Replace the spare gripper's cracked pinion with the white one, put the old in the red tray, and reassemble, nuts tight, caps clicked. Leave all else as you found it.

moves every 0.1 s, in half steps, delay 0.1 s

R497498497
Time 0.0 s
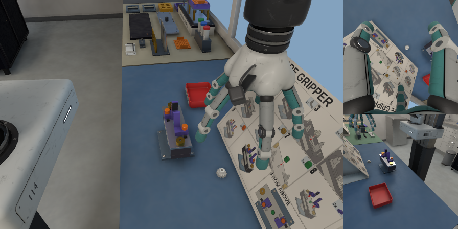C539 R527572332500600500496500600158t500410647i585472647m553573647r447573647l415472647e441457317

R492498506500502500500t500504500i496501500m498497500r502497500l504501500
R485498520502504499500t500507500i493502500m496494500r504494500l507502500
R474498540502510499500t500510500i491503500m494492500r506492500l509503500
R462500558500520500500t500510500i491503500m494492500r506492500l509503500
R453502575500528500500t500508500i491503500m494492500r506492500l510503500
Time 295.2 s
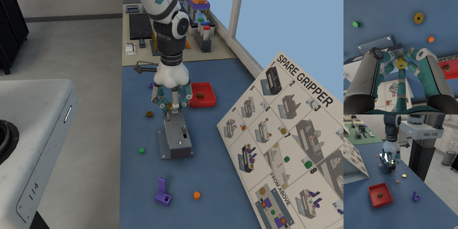C539 R494612398500600500589500545033t500475646i524492646m515519647r488521647l471491647e450470351

R499490498l504500500
R499476498t500501500l504501500
R496462498500494500500l503502500
R493456501500484500500l502502500
R485464507500472500500l501502500
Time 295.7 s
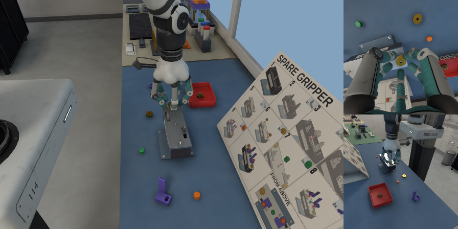C539 R494607399500600500588500548034t500475646i524492646m515520647r485521646l476491647e447467348

R477480516500464500500
R467500523500450500500
R461516528500434500500
R458528527500420500500
R458534527500414500500
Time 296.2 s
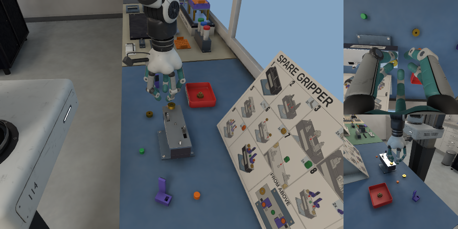C539 R486606405500600500556500583034t500475646i524492646m515520647r485521646l476492647e444468351

R459540526500412500500
R462544526500410500500
R467548523501418502500
R470550520501430502500
R479544512500452500500
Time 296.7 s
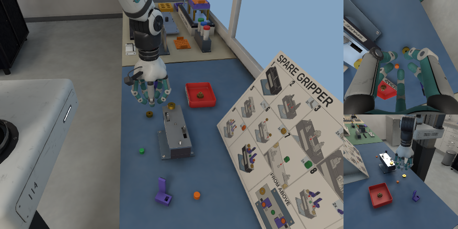C539 R477618412500600500481500598034t500475646i524492646m515520647r485521646l476492647e444474361

R490534506502474499500
R496522498
R497508497500498500500
hold
hold
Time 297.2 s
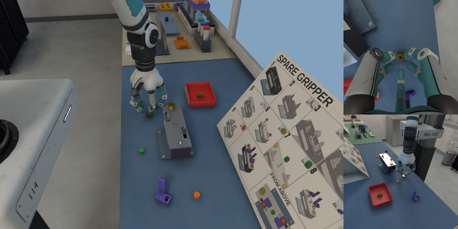C539 R475624413500600500464500593034t500475646i524492646m515520647r485521646l476492647e445477365

R500500497
R500512497
R500526497
R500530497
R500526500
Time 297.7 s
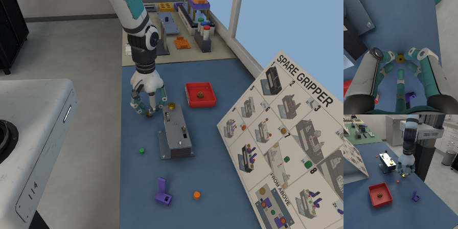C539 R475628413500600499464501593034t500475646i524492646m515520647r485521646l476492647e447480367

R499518498
R499512498
hold
hold
hold
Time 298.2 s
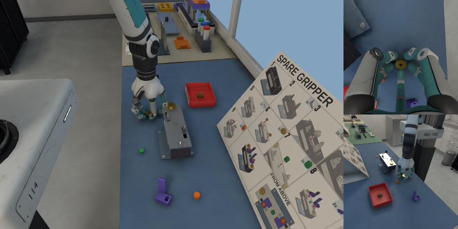C539 R475632413500600500464500593034t500475646i524492646m515520647r485521646l476492647e448482369

Rt500501500i499500500m498498499r500499500l502501500
Rt500505500i496501500m496495499r502497500l505502500
Rm496496500
Rt500505500i496502500m497496500r502497500l505502500
Rt500505500i496502500m497496500r503496500l505502500
Rt500505500i496501500m497496500l505501500
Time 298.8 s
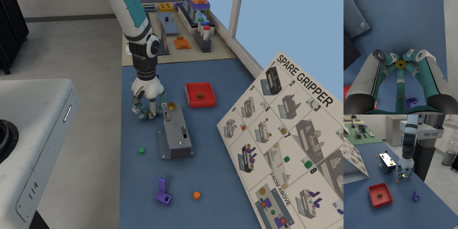C539 R475632413500600500464500593023t500481647i519494647m511515647r488517646l482495647e448482369

Rt500499500i495501500m500500499r503496500
Rt500502499i499500499m498497498r501499499
Rt500507496i493502496m494491495r504494496l509503495
Rt500512494i486505492m490486492r508489493l516505491
Rt500515492i482506489m488483488r510486490l520506487
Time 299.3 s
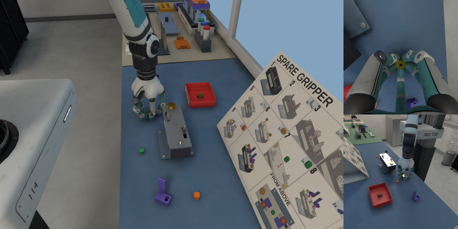C539 R475632413500600499464501593019t500483646i517494646m510514647r489515646l484495647e448482369

R499490498t500514493i483506490
R499482498t500513493l519505488
R497476497t500511494i486505492m490486490r508489493l516503491
R497476497t500509496i489505494m491488493r507492495l513503493
R499468498501496502500
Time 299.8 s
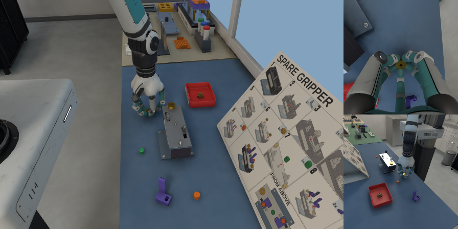C539 R475628413500600500464500593019t500483646i517494646m510514647r489514646l484496647e447479366

R500458497501490502500t500509495m491488492
R504440492500480500500r507491494l514502493
R504424483500468500500
R511412470500456500500
R518412456500446500500
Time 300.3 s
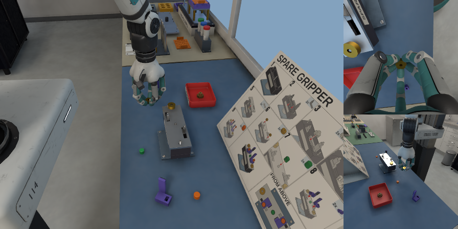C539 R476612410500600500443500582019t500483646i517494646m510514647r489514646l484495647e442469356

R525422440500440500500t500511495i487506493m490486491r509490493l516504491
R531434427500434500500t500512494i486506492m489484490r510489492l518504490
R537452417499432498500t500513493i484507490m488483488r511487491l519505488
R541466411499430498500
R542482407500430500500
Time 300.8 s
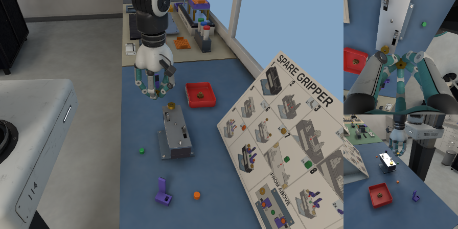C539 R485596391500600500407500536019t500484646i517495646m510514647r489514646l484496647e437460338

R541492406500432500500l519504489
R541504406499436498500
R541512409499442498500
R536520418499454498500
R529524432499466498500
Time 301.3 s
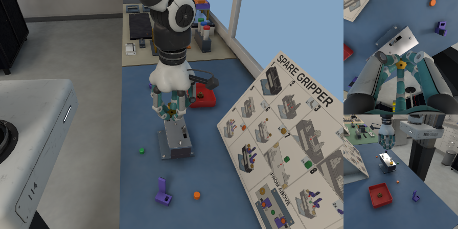C539 R496598367500600501402500482019t500484646i517495646m510514647r489514646l484496647e440459329

R518528453499478498500
R509530474499486498500t500511494i487506492m490485490r509490493l516503491
R503530487t500509495i488506493m491486491r508491494l514502492
R499526496i489506494m491487492r508492495l514502493
R499516498500500500500m491487491r508492494
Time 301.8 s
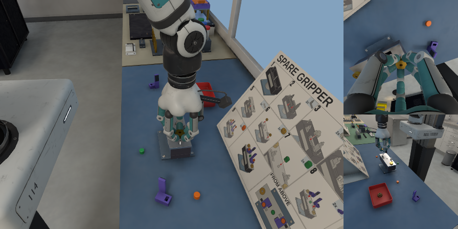C539 R499606360500600500404500471019t500483646i517495646m510514647r489515646l484495647e446461330

R499504498
hold
hold
R499504498
R500510500
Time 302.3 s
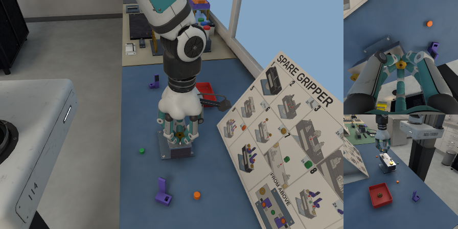C539 R499607360500600500404500470019t500483646i517495646m510514647r489515646l484495647e447462331

R500510500
R499508498
R499506498
R497506497
R497506497
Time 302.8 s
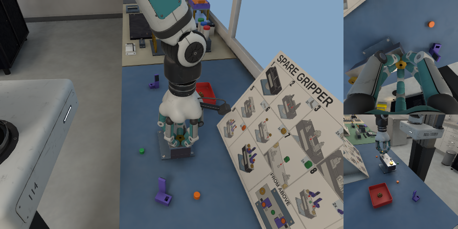C539 R500610360500600500404500470019t500483646i517495646m510514647r489515646l484495647e450463332

R497506497
R496504498t500510495i488506493m491486491l515503492
Ri487506492r509491493l516503491
Rt500512494i485507491m489484489r510489492l517504490
Rt500513493i484507490m488483488r511488491l519504489
R496500498500502500500
R497500497500520500500
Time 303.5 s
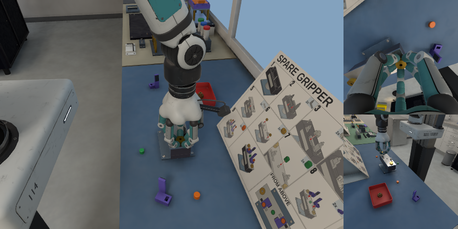C539 R500611360500600500404500471019t500483647i517494646m510514647r490514646l484495647e450463333

R497500497500542500500i484508490
R497500497500570500500
R496500495500592500500
R496500495500604500500
R497500497500606500500
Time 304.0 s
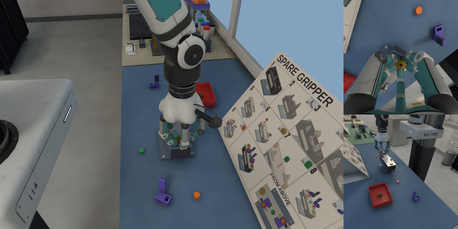C539 R500611360500600500407500536018t500483646i517494646m510514647r490514646l484495647e450463333

R497500497501608502500
R496500498501608502500
R496500498500606500500
R496500498500606500500
R496500498500606500500
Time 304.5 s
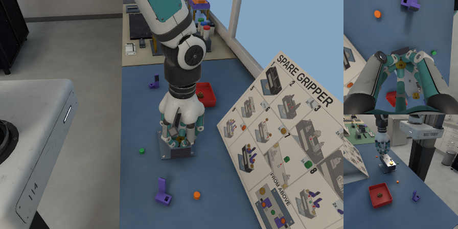C539 R500611360500600500478500598018t500483646i517494646m510514647r490514646l484495647e450463332

R497500497500606500500
R496500498500606500500
R496500498500606500500
R497500497501606502500
R497500497501606502500
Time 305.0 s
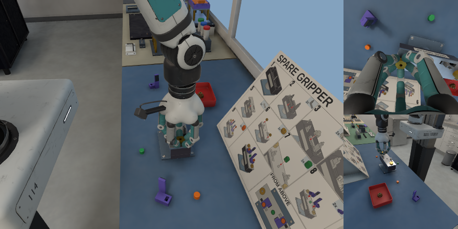C539 R500611360500600500568500573018t500483646i517494646m510514647r490514646l484495647e450463333

R496500498500606500500
R496500498500606500500i485509490l519503488
R497500497500606500500
R497500497500606500500
R499500498500606500500
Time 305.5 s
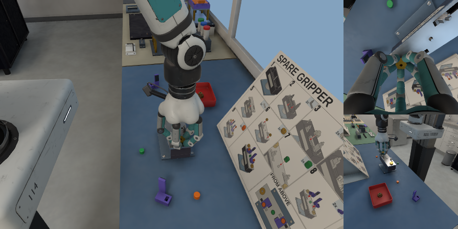C539 R500611360500600500599500484018t500484646i517495646m510514647r490514646l484496646e450463333

R499500498500606500500
R497500497500606500500
R497500497500606500500
R497500497500606500500i484509490l519502490
R497500497500606500500
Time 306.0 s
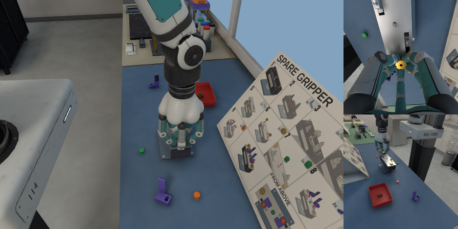C539 R500611360500600500542500409018t500483646i517495646m510514647r490514646l484495646e450463333

R497500497500606500500
R497500497500604500500
R497500497500604500500
R497500497500606500500
R497500497500606500500
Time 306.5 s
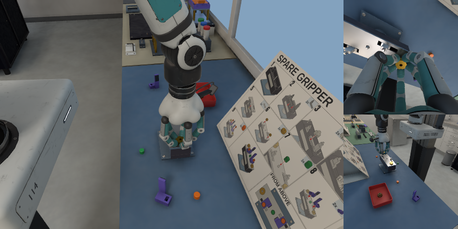C539 R500611360500600500449500414018t500483646i517495646m510514647r490514646l484495647e450463333

R497500497500578500500
R497500497500536500500
R497500497500510500500
hold
Ri485508490m488484489r510489492l518503489
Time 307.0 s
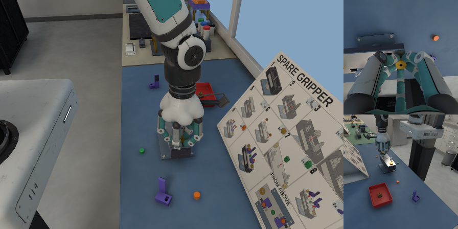C539 R500611360500600500422500438018t500483646i517495646m510514647r490514646l484495647e450463333

R497500497500498500500t500506497i493504496m494492496r505495497l509501496
R497500497500496500500t500499500i500500501m500499500r501500500l500500501
R496498495500492500500i501500500m501500500r500501500l499500500
R497498497500486500500m500500499r500501500
R497494497500460500500t500500499i501500499m500501499r500501499l500500499
R497486497500424500500t500499499m501501499r499501499l499500499
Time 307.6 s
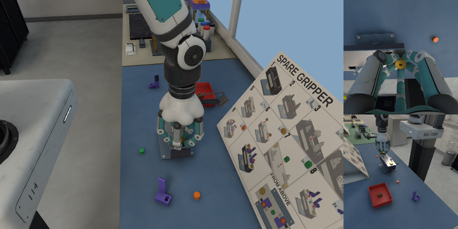C539 R500611360500600500432500427023t500480647i519494646m511515647r489516646l482494647e450463332

R497486497500402500500t500496499i504499500m504504500r497504500l495498499
R499492498500394500500t500496500m504504500l494498499
R499498498502392499500t500497500i502499500m502503500r498502501l496499500
R499498498502392499500r500500501
R499498498500394500500
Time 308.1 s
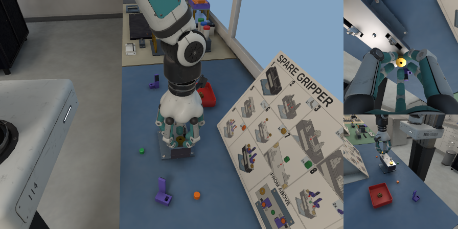C539 R499609360500600500520500402032t500476646i522493646m514519647r486519646l477493647e449462332

R499498498500394500500l501500500
R499498498500392500500
R499498498500392500500
R499498498500394500500
R497498497502394499500
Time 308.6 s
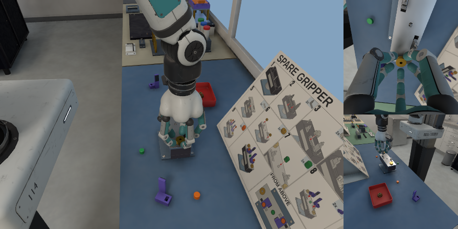C539 R500609360500600500593500463031t500476646i522493646m514519647r486519647l478493647e449463332

R497498497502392499500
R499498498500392500500
R499498498500394500500
R499498498500394500500
R497498497500392500500
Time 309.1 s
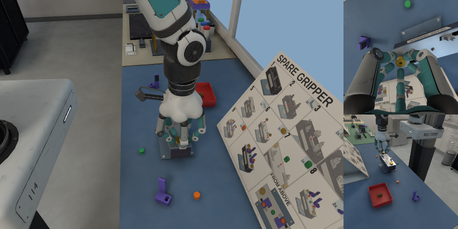C539 R500609360500600500582500557031t500476646i522493646m514519647r486519647l478493647e449462332

R499500498500392500500
R499500498500394500500
R499498498500394500500
R497498497502392499500
R497498497502392499500
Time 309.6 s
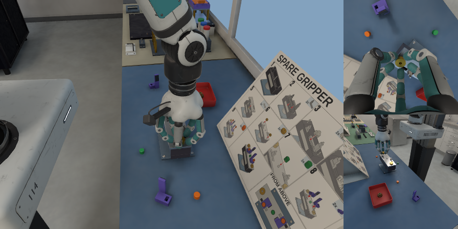C539 R500609360500600500497500600031t500476646i522493646m514519647r486519647l478493647e449463332

R497498497499392498500
R499498498499394498500
R499498498500394500500
R499498498500394500500
R499498498500392500500
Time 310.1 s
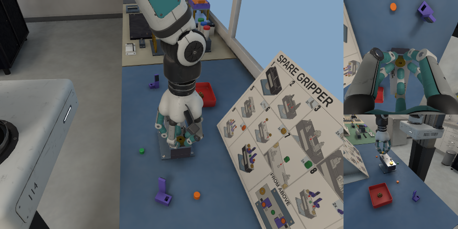C539 R500609360500600500415500552031t500476646i522493646m514519647r486519647l478493647e449463332

R499498498500392500500
R497504497500398500500
R497512497502408499500
R499512498502436499500
R499506498500472500500
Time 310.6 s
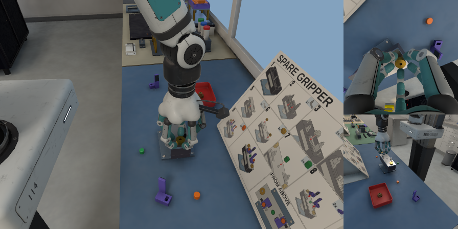C539 R500611360500600500404500471031t500476646i522493646m514519647r486519647l478493647e450463333

hold
R497498497500500500500
Ri501500500r501499500
Rt500503500i497501500m498497500r503496500l503501500
R499498498500504500500t500504500m497496500r503495500l505501500
R499498498500508500500t500504500i496501500m497496500r503495499l505501500
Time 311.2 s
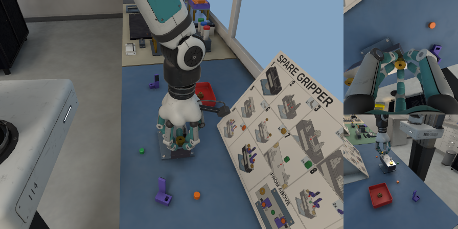C539 R500611360500600500405500469026t500479646i520493646m513517647r488516647l480493647e450463333

R499498498502514499500t500504501i496502501m497496500r504495500l505502500
R499498498502540499500t500502500i496502500m497496500r501499500l501500500
R497498497500576500500t500499500i495502500m499500500
R497498497500600500500t500505498i495502497m496496497r504494496l507502497
R499500498500608500500t500510495i490504493m492490493r508488492l514504493
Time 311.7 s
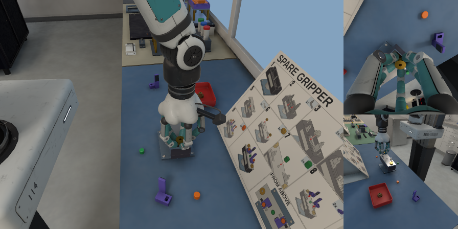C539 R499611360500600500402500519021t500480647i516494647m510514647r490515647l481494647e450463333

R499498498500608500500t500515493i484506490m490486490r511482488l520506489
R499498498501608502500t500514493i484506490m490486490r510481488l519505489
R499498498500608500500
R497496497500608500500i485507490
R497498497500606500500r508481488l519504489
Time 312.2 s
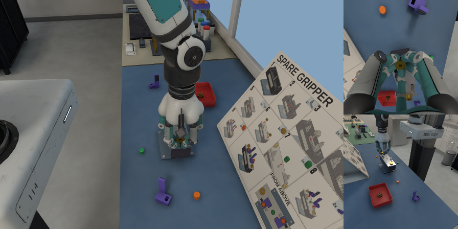C539 R500611360500600500463500593018t500482647i515494646m510513646r492515647l483496647e450463333

R499498496500608500500
R497496497500608500500
R497498497500608500500i485508491r507480489
R499498496501608502500
R497498497501608502500
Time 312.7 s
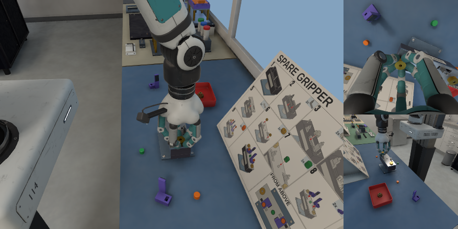C539 R500612360500600500558500582018t500482647i516494646m510513646r492515647l483496647e451464333

R497498497500608500500
R497498497500606500500r507479488l519503489
R497498497500606500500
R496498495500608500500
R496498495500608500500
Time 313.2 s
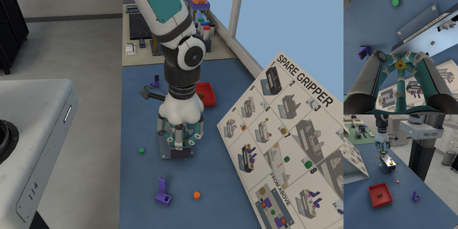C539 R500612360500600500600500497018t500482647i516495646m510514646r491514647l483495647e451464333

R496498495501608502500
R496498495501608502500i485508490r506479488l519505489
R496498495500608500500
R496498498500608500500
R496498498500608500500
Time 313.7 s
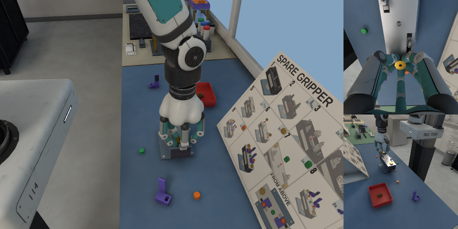C539 R500612360500600500552500414018t500482647i516495646m509514646r491514647l484495647e451464333

R496498498500608500500
R496498498500608500500
R496498498500608500500
R496498498500608500500
R496498498500606500500t500513492i484506490m492486491l518507489
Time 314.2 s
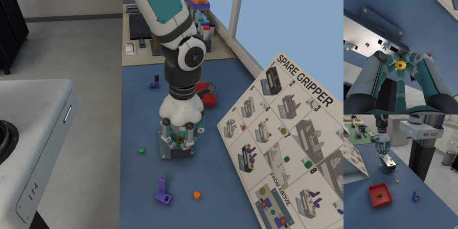C539 R500612360500600500456500410018t500482647i516496646m509514646r490513647l484494647e451464333

R496498498500594500500
R496498498500556500500
hold
hold
R499498498500496500500t500512493i486505491m493487492r509483489l516507490
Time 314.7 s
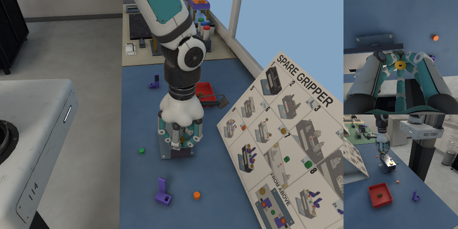C539 R500612360500600500422500438018t500482646i516495646m509514646r490513647l484494647e451464333

R499496498500494500500t500506497i494502497m497494497r503491496l508503496
R497494500500490500500t500499500i500500501m501500500r500499500l501500500
R499494498502482499500i501500500r499500500l499500500
R499488498502448499500m500500499r499500500
R499484498500412500500t500499500i500500499m500500499r499500499l499500499
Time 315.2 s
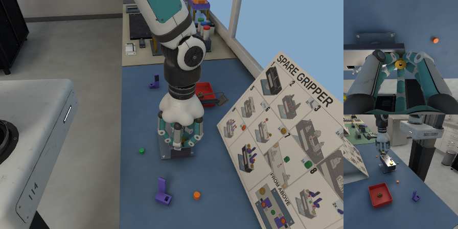C539 R500611360500600501436500423022t500480647i518495647m511516647r489515648l482493647e450463332

R499488498500396500500t500498500i501499499m501501499r499501499l499500499
R497496497500394500500t500497500i503498499m502503499r498503499l497499499
R497498497500392500500m502503500r498504499l497499500
R497498497500392500500l497499500
R499498498502394499500m501501501
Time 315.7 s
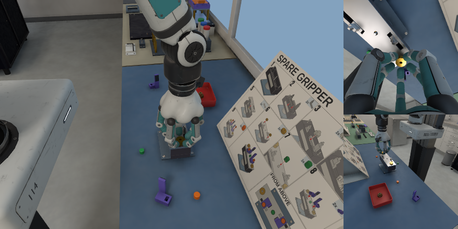C539 R500609360500600500528500404029t500477647i521493646m512518646r487518646l479492646e449463332

R499498498502394499500i501500501m501501501
R499498498500392500500l499500500
R497498497500392500500
R497500497500394500500m501500500
R499498498500394500500
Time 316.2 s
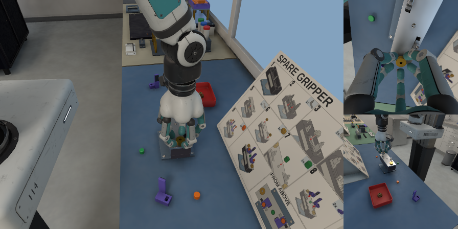C539 R500609360500600500595500470030t500477647i522493647m513519647r486519646l478492646e449463332

R499498498500392500500
R499498498500392500500
R497498497502394499500
R499498498502394499500
R499498498500392500500
